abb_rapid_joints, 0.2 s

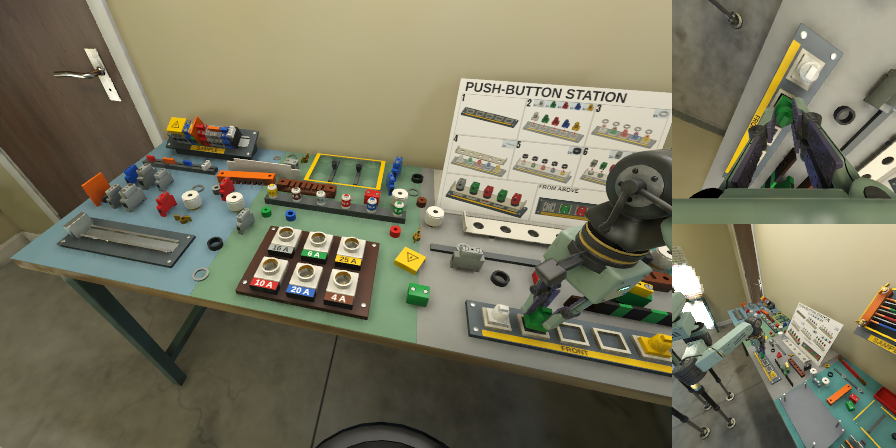R joints 88 101 -74 119 -72 99 -96, 584 -182 62, -1 1 -100, 78 63 0, 20. Torso joints 568. Base. Camera 232 31 483, 67 27 -69, 38 -93 0
MoveAbsJ [88.2,100.9,-73.9,118.8,-72.1,98.6,-95.7], vmax, fine, tool0;
g_MoveTo 19.5;
Set_torso [568.4];
Set_base [0.0,0.0,0.0];

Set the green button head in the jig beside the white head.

MoveAbsJ [88.5,100.0,-75.1,119.6,-73.3,97.8,-95.6], vmax, fine, tool0;
g_MoveTo 13.5;
